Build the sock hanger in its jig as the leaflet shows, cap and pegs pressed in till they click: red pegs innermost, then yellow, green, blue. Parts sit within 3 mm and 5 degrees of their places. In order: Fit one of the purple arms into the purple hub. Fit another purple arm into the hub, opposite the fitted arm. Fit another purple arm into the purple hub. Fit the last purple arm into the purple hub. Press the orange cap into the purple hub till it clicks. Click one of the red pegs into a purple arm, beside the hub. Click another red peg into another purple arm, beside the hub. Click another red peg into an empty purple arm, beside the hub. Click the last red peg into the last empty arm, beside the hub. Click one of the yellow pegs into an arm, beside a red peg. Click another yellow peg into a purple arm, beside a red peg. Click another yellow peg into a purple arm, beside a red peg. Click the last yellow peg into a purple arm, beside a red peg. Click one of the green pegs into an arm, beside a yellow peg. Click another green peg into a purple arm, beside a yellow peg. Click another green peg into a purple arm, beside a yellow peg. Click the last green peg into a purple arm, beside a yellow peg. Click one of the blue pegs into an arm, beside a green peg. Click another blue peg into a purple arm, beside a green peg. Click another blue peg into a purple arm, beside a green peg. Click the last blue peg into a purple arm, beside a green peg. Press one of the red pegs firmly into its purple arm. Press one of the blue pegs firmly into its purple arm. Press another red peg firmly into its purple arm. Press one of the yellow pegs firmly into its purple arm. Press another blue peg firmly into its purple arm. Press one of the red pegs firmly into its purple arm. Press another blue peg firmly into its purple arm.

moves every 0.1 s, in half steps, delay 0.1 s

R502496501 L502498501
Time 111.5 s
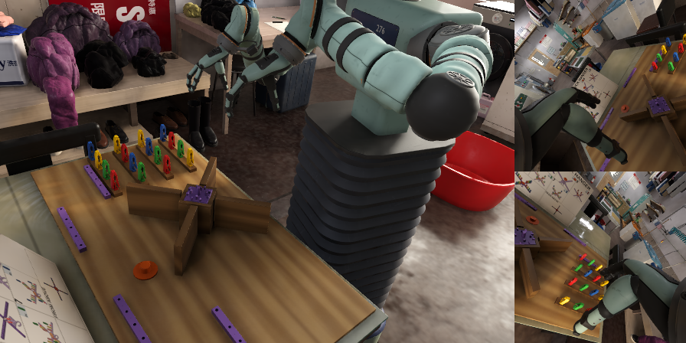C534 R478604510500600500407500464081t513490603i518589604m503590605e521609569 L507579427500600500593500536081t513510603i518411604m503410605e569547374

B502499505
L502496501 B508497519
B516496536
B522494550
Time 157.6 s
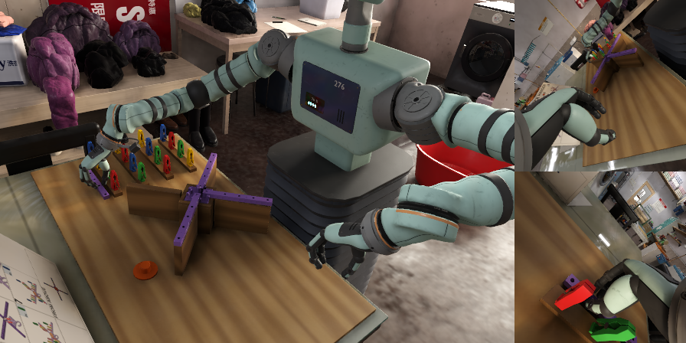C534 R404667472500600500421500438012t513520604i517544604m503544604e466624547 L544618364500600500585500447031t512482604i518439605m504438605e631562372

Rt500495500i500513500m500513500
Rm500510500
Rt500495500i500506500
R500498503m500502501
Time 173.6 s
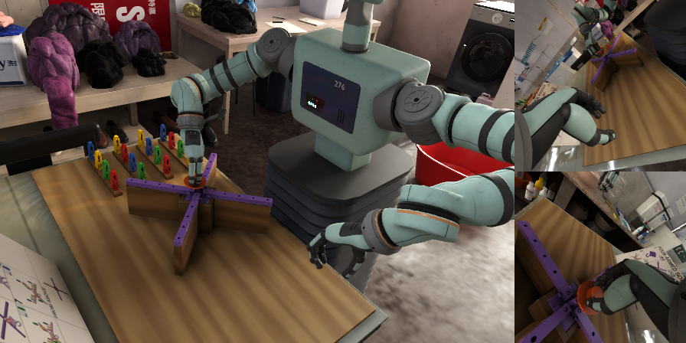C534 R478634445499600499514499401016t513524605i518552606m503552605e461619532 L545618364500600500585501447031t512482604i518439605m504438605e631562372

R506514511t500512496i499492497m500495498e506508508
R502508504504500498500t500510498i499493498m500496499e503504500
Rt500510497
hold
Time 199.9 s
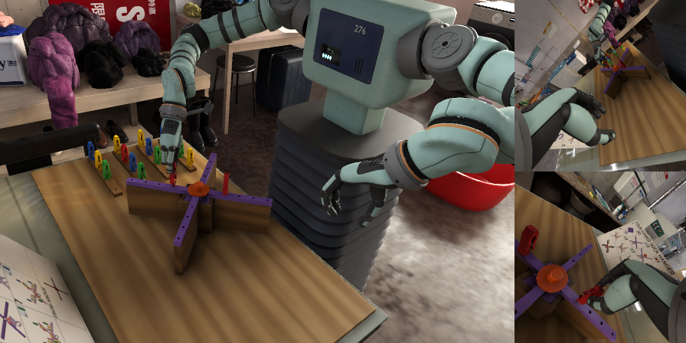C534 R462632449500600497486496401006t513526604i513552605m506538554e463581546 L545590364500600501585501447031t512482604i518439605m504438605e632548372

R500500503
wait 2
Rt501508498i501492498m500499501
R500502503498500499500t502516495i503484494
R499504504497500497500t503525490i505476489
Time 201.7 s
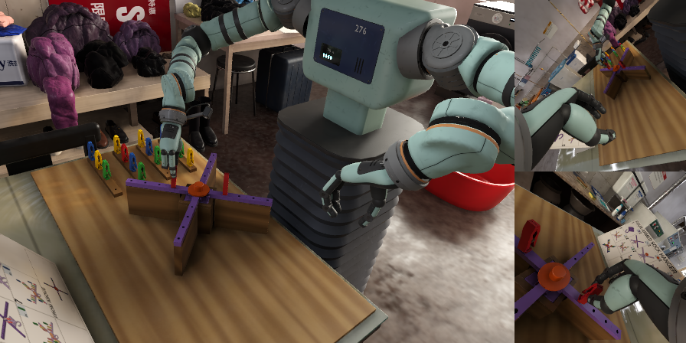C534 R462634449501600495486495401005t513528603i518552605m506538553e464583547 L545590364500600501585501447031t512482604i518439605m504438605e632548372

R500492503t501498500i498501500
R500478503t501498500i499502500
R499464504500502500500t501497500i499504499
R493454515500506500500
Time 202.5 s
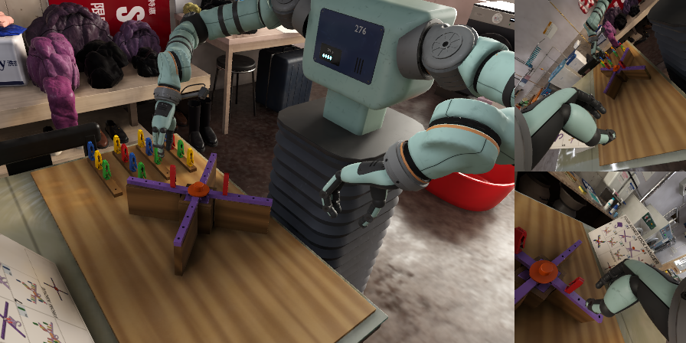C534 R455623457500600496475496403014t513521604i513558605m506537557e462575553 L545590364500600501585501447031t512482604i518439605m504438605e632548372

R438508578500528500500m499500502
R438516578503528500500m500500502
R439522577503530500500
R442526574503530500500
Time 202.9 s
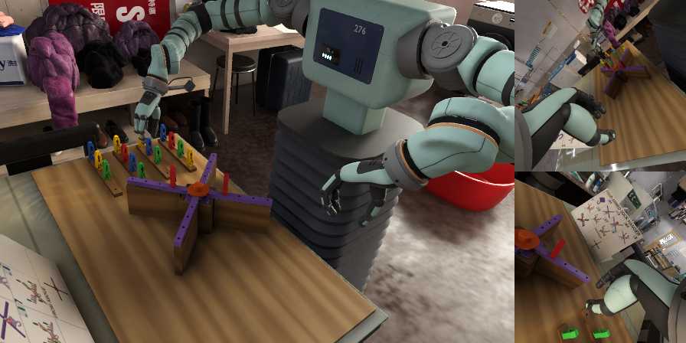C534 R441626474500600497454497411015t513520605i513559606m505537561e465570567 L545590364500600501585501447031t512482604i518439605m504438605e632548372

R442528574502528501500m500500501
R442534574502526501500
R444538574503528500500
R446540572503528500500m500499501
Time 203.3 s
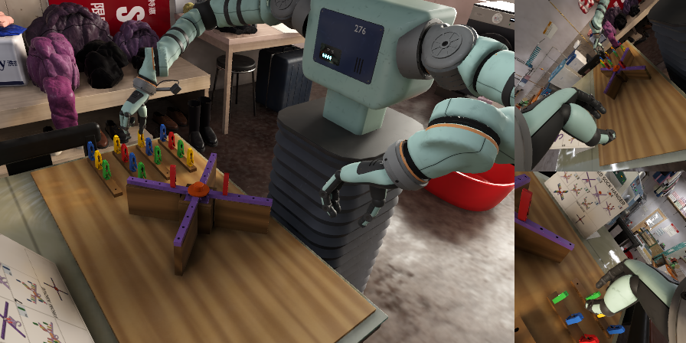C534 R428633491500600498436499423015t513520605i513559606m506537562e469568575 L545590364500600501585501447031t512482604i518439605m504438605e632548372

R448544566502526501500
R456548557502522501500
R465548547500516500500
R478536529502510501500
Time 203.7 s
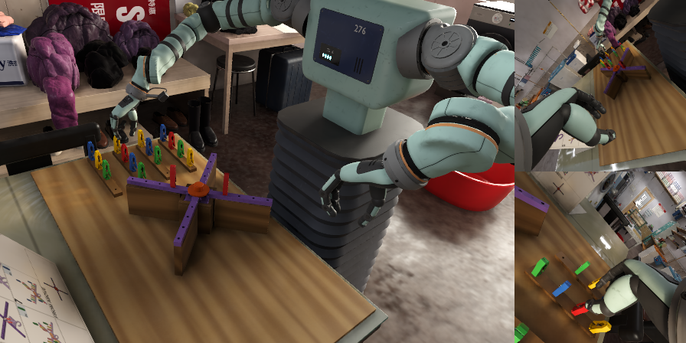C534 R417644505500600499423500436015t513520605i513558606m506536562e471571577 L545590364500600501585501447031t512482604i518439605m504438605e632548372

R491524513502506501500
R499512504
R502504501
hold
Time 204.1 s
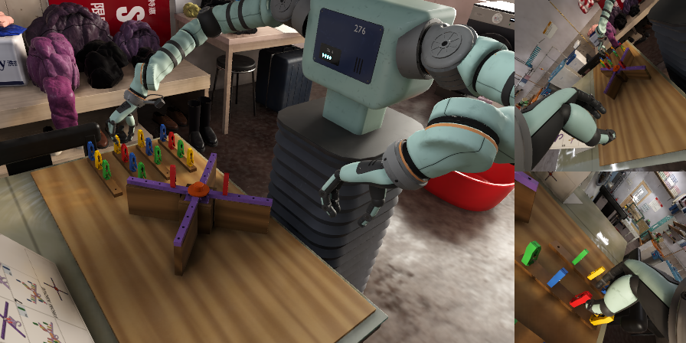C534 R414649507500600500421500439015t513520605i513558606m506536562e472575576 L544590364500600501585500447031t512482604i518439605m504438605e632548372

R502500501
hold
hold
hold
R503504500
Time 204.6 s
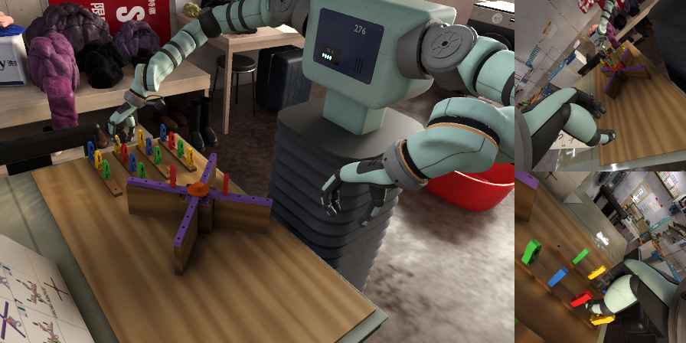C534 R414650508500600500421500439015t513520605i513558606m506536562e472575576 L545590364500600501585500447031t512482604i518439605m504438605e632548372

R503514500
R502520501
R502522501t500504500i500496500
R502520501t500506500i500494500
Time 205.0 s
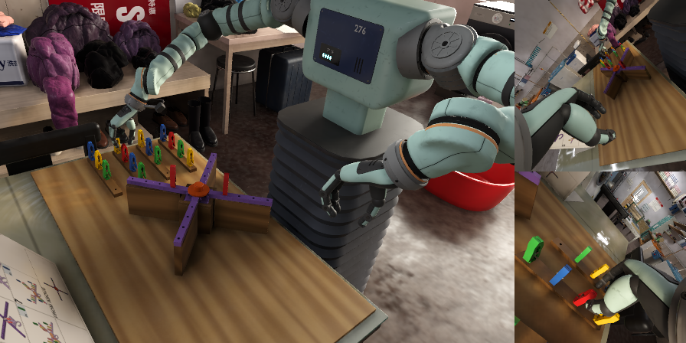C534 R414653507500600500421500439015t513520605i513558606m506536562e472577575 L545590364500600501585500447031t512482604i518439605m504438605e632548372

R502514501i500494500
R502506501t500505500i501494500
R502500501t500505500i501494500
Rt500503499i500496499
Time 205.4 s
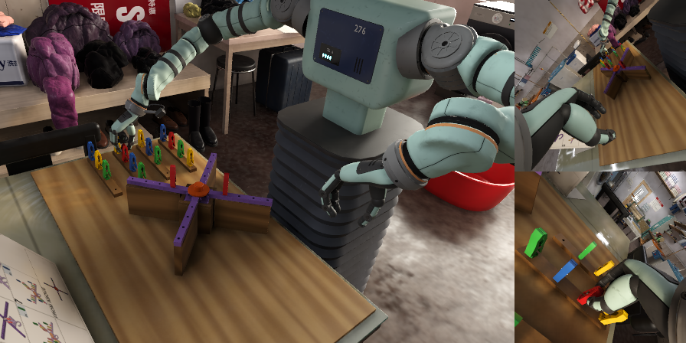C534 R414657507500600500421500439007t513525605i513553606m506536562e473580574 L545590364500600501585500447031t512482604i518439605m504438605e632548372

Rt501507498i501492497m500500498
R502500501t501511496i502489495m500500497
Ri502489496
Rm500500497
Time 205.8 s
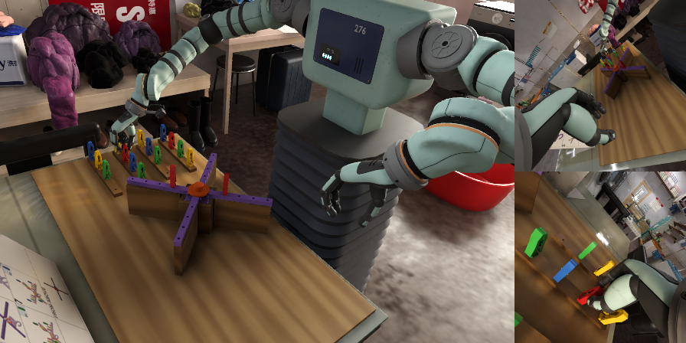C534 R414657507500600500421500439005t513526605i513551605m506536561e473580574 L545590364500600501585500447031t512482604i518439605m504438605e632548372

Rm500500497
R502492501t501509497i501491497
R502482501t501508498m500500497
R504464498500498500500i501492498
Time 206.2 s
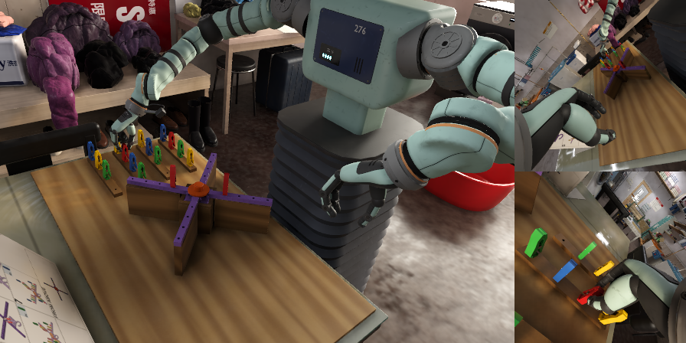C534 R414656507500600500421500439005t513526604i513551605m506536557e473579574 L545590364500600501585500447031t512482604i518439605m504438605e632548372

R507442492500494500500t500507498i501493498m500500497
R514426483500484500500
R527416468500470500500m500501498
R539416455501458498500t501507498
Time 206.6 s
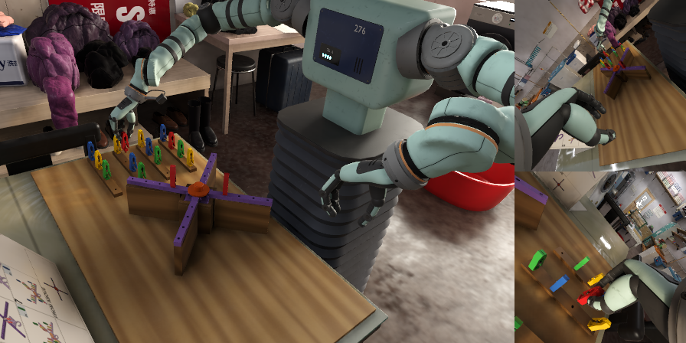C534 R417643504499600500427500432006t513526604i513551605m506537554e471572577 L545590364500600501585500447031t512482604i518439605m504438605e632548372

R547422446500450497500
R552432439498446499500
R553440435498442499500
R555448434500440497500m500500501
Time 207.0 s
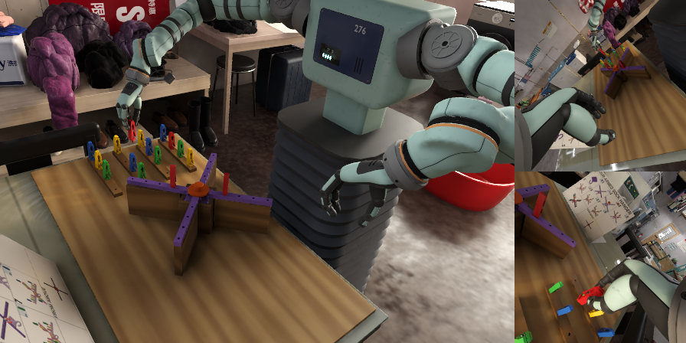C534 R427627492499600500457500410006t513526604i513551605m506538553e468562576 L545590364500600501585500447031t512482604i518439605m504438605e632548372

R556454432500440497500i501494498
R556460432498440499500
R556464432498440499500
R556468432500440500500
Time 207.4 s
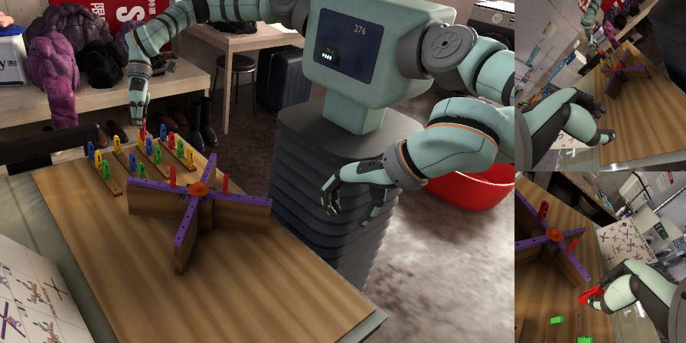C534 R439618477500600500502500400006t513526604i513552605m506537554e464562568 L545590364500600501585500447031t512482604i518439605m504438605e632548372

R555474434500442500500
R556478435498442499500
R555482436500442500500
R553486435500442500500
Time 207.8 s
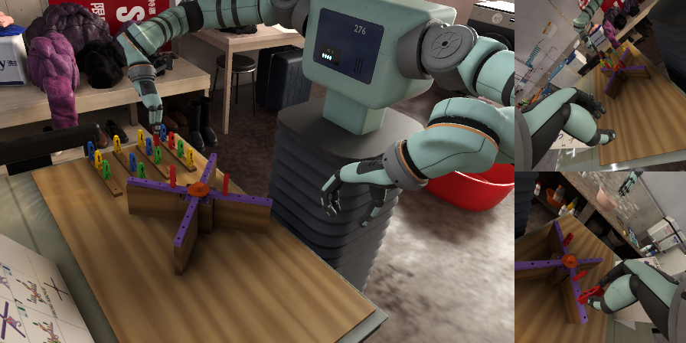C534 R451613462499600500546500411006t513526604i513552605m506538554e459566553 L545590364500600501585500447031t512482604i518439605m504438605e632548372

R553490435500442500500
R555496436500442500500
R555502436500444500500
R553512435500444500500
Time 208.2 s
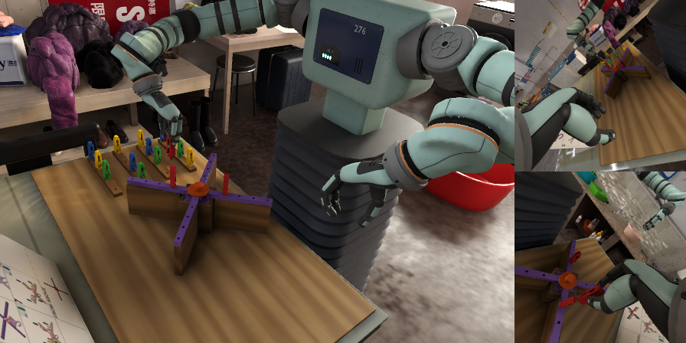C534 R463612447500600500581500441006t513526604i513552605m506538554e458568532 L545590364500600501585500447031t512482604i518439605m504438605e632548372

R555526436500442500500
R550540442499448502500
R539556455499460502500
R526556473499474502500
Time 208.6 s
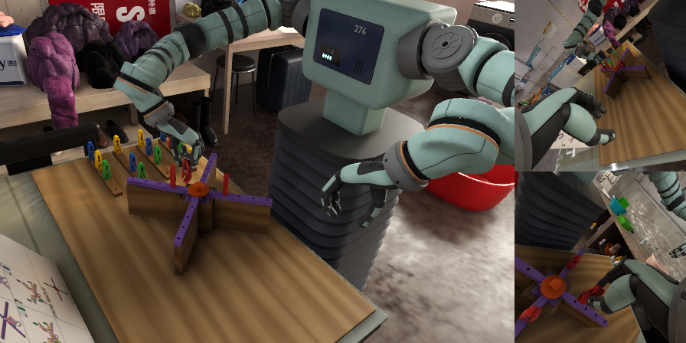C534 R474620432500600500598500479006t513526604i513552605m506538554e464571508 L545590364500600501585500447031t512482604i518439605m504438605e632548372

R513540491499488502500
R504524501
R500512503499500502500
R499504504
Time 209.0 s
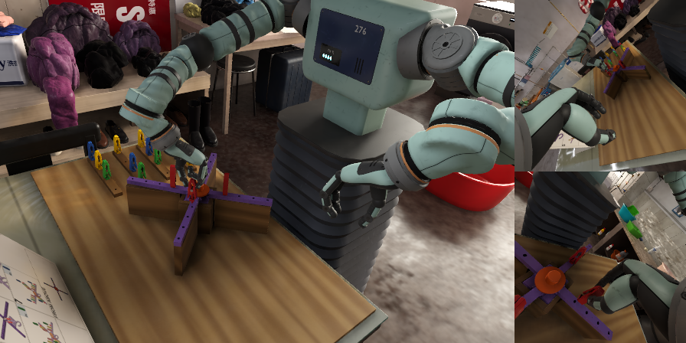C534 R477629429500600500599500488006t513526604i513552605m506538554e470575499 L545590364500600501585501447031t512482604i518439605m504438605e632548372

hold
hold
hold
hold
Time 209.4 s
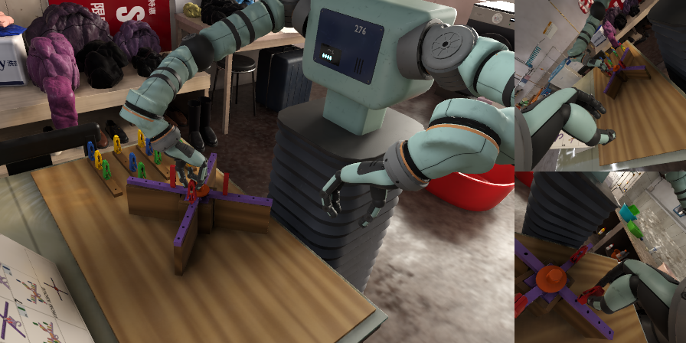C534 R477629429499600500599501488006t513526604i513552605m506538554e471576499 L545590364500600501585501447031t512482604i518439605m504438605e632548372

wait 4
R499498504
hold
hold
hold
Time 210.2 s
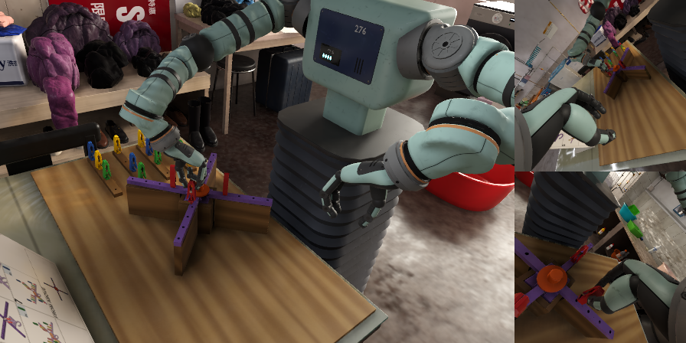C534 R476630430499600500599501488006t513526604i513552605m506538554e471576499 L545590364500600501585501447031t512482604i518439605m504438605e632548372

R499500504498500496500
R499504504
R499506504500500497500
R500506503
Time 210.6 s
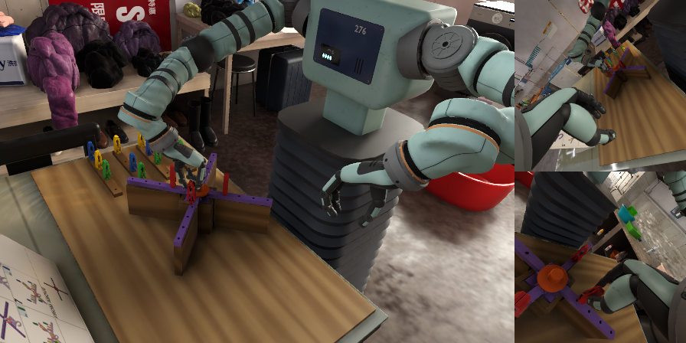C534 R476631430501600499599499488006t513526604i513552605m506538554e471576499 L545590364500600501585501447031t512482604i518439605m504438605e632548372

hold
R502502504
hold
hold
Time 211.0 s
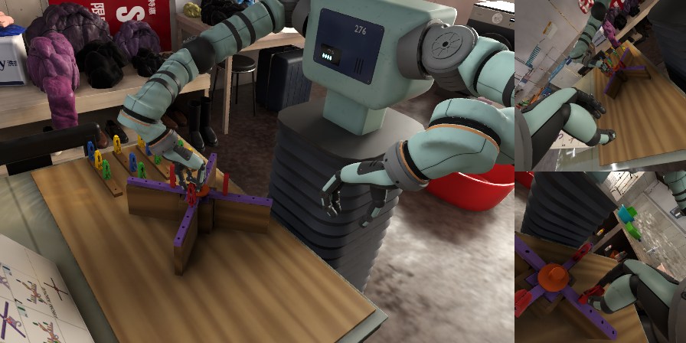C534 R476632430502600499599498488004t513527604i513551605m506538554e471577499 L545590364500600501585501447031t512482604i518439605m504438605e632548372

hold
R500498503t501511497i502488496m500500501
R502500504t502520492i504479491
R502504504t503524490i505475488m499500500
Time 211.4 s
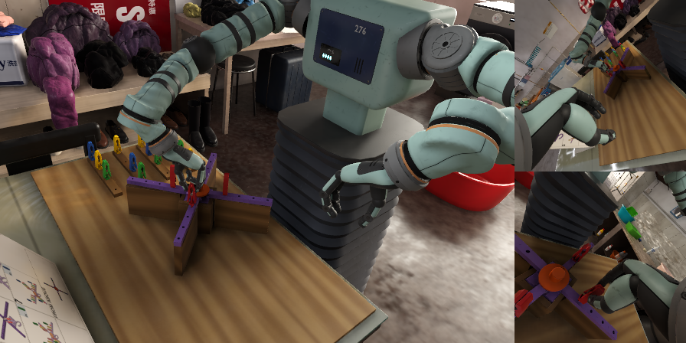C534 R476632430502600499599498488003t513528604i513550605m506537554e471577499 L545590364500600501585501447031t512482604i518439605m504438605e632548372

R502508504498500499500t503524489m500500499
R500510503m500500498
R500512503i505475487
R500512503
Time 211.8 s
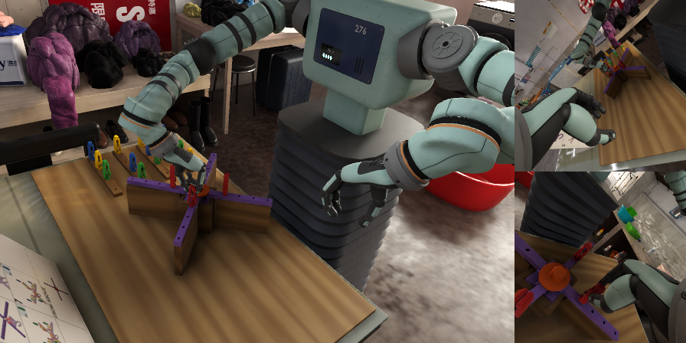C534 R476633430502600499599497487001t514530603i513550605m506537553e472578499 L545590364500600501585501447031t512482604i518439605m504438605e632548372

hold
R499504504
hold
hold
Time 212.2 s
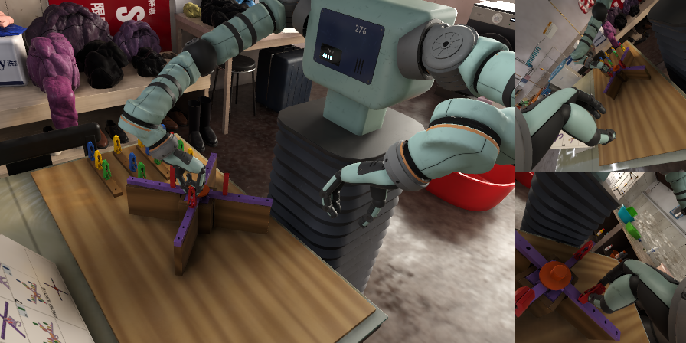C534 R476634430502600499599497488002t514529603i513550605m506537553e472578498 L545590364500600501585501447031t512482604i518439605m504438605e632548372

R502502504t501517494i504481492
R502500504t500505498i501494498
R500496503t500500499i500501500
R500492503t500499500i500501500
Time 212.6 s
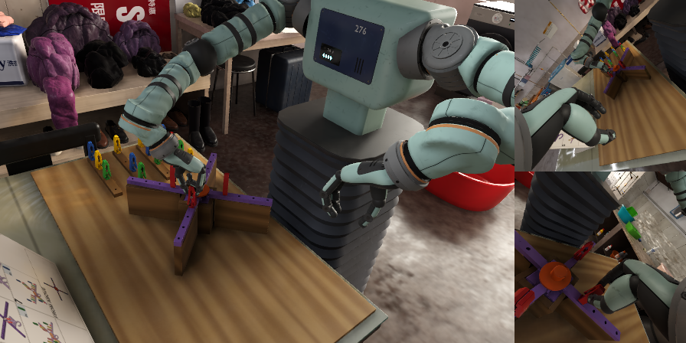C534 R476634430502600499599498488004t514528604i513551605m506537553e472579499 L545590364500600501585501447031t512482604i518439605m504438605e632548372

R500478503i500501500
R499464507500502500500t500499500i500501500
R494454522500512500500t500496500i500505500m500500502
R490450542500524500500t500495500m500500503
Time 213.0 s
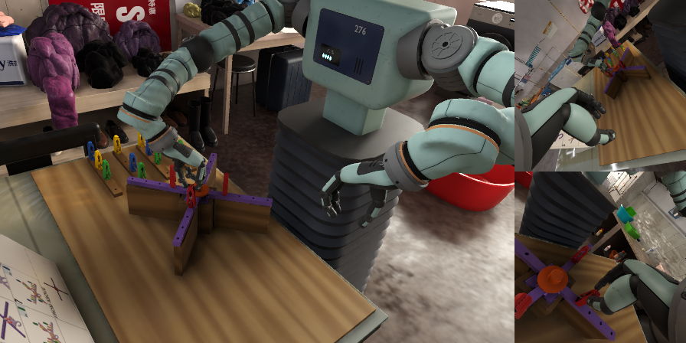C534 R476629431502600499599498485007t514526604i513554606m506537553e471577500 L545590364500600501585501447031t512482604i518439605m504438605e632548372

R482460567500540500500e454490603
R475474584500554500500t499497501m500499506
R474486591500558497500m500499506
R474494591500558497500m500500502
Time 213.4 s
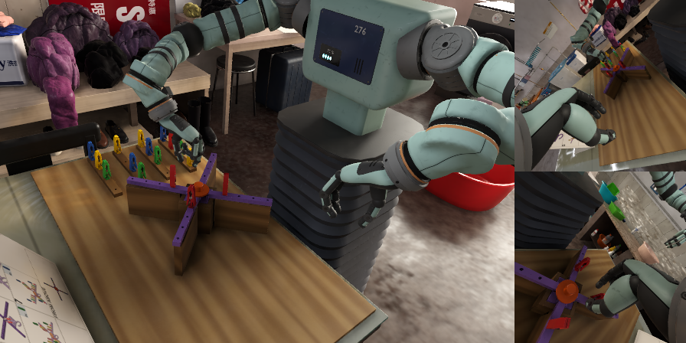C534 R472622446500600498589499453014t513520604i513558606m506536558e461575523 L545590364500600501585501447031t512482604i518439605m504438605e632548372

R474498591501560498500m500500502
R475502590501558498500
R475508590501558498500
R475510590501558498500m500500502
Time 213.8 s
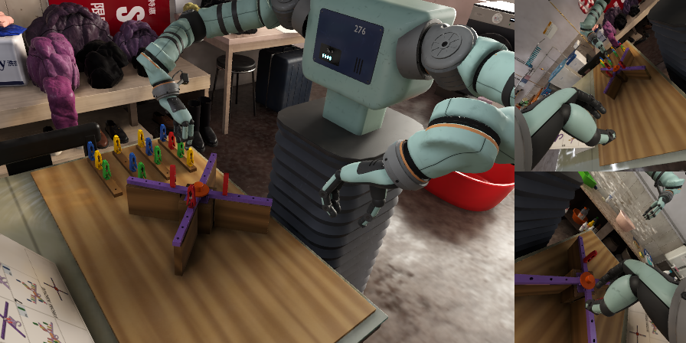C534 R466622465500600498559499419015t513520605i513558606m506536561e461573552 L545590364500600501585501447031t512482604i518439605m504438605e632548372

R475512590500558500500
R475514590500558500500
R475516590501556498500
R474518588501556498500
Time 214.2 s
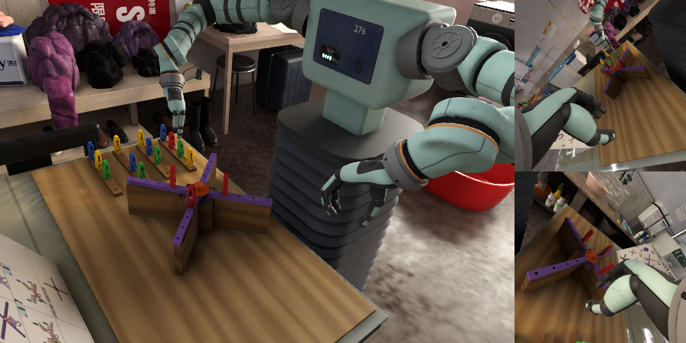C534 R460625485500600499517499401015t513520605i513558606m506536563e468566575 L545590364500600501585501447031t512482604i518439605m504438605e632548372

R474522588500558500500
R475524587502558501500
R477526588503558500500
R475530590500558500500
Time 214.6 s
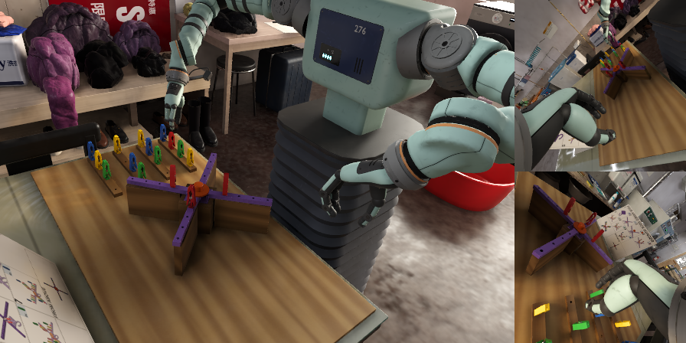C534 R454631505500600499472499404015t513520605i513558606m506536563e477555589 L545590364500600501585501447031t512482604i518439605m504438605e632548372

R474536588500558500500
R475544587503558500500
R476550580502554501500e551552536
R481552568502546501500e552562532
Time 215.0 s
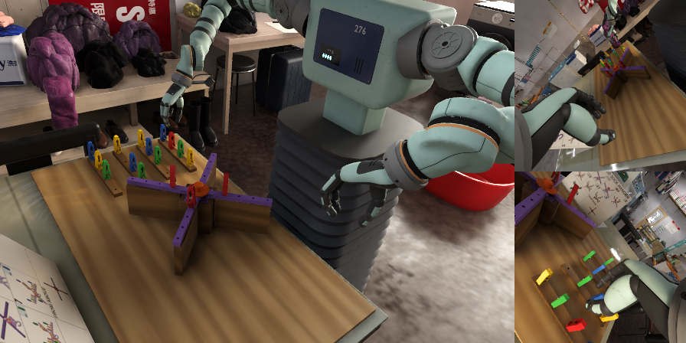C534 R448640524501600499434500425015t513520605i513558606m506536563e486554598 L545590364500600501585501447031t512482604i518439605m504438605e632548372

R488544545502530501500
R493530520502514501500
R498518509
R502508501
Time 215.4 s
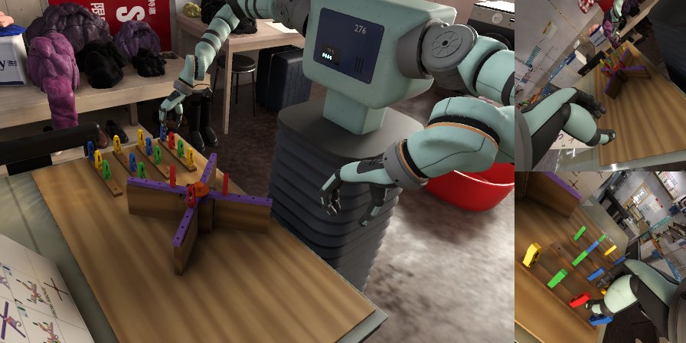C534 R446649532501600499421500439015t513520605i513558606m506536563e493564602 L545590365500600501585500447031t512482604i518439605m504438605e632548372

hold
R500498500
hold
R502498501
hold
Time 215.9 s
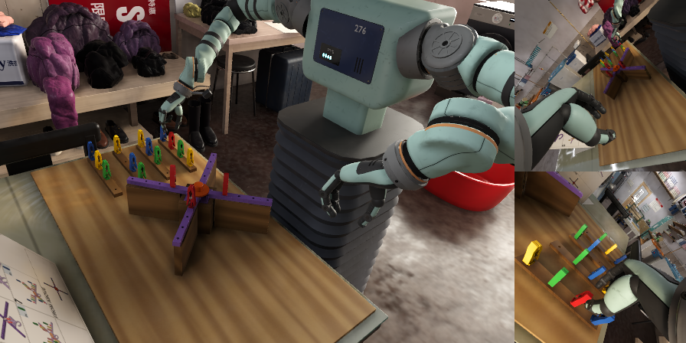C534 R446650532500600500421500439015t513520605i513558606m506536563e494566601 L545590364500600501585500447031t512482604i518439605m504438605e632548372

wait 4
R501498498
hold
R502496501
hold
